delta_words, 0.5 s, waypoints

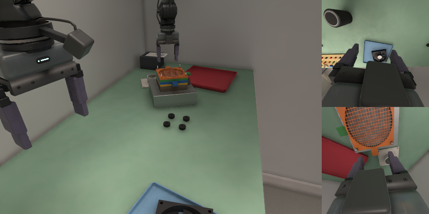R 27 286 967, 0 100 0, -99 0 -16, 73. L -178 185 280, 0 100 0, 53 0 85, 94. Base. Camera 453, -1 50 87, 100 2 0

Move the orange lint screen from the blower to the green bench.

R right 1 near 3 tipaway 0 close 37 B500500500
